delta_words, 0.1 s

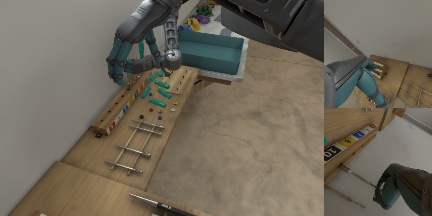R -165 494 885, -80 12 58, -59 0 -81, 0, tips 18 37 106, 19 52 108, 6 45 62, -10 43 56. L -55 246 431, 0 100 0, 79 0 61, 96, tips 15 12 123, 21 -106 124, 4 -106 125, -13 -107 122. Base. Camera 667, 0 65 76, 100 0 0

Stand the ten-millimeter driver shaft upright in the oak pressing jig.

R down 6 near 1t500506497i501494496m500500500r500500500 B500500500
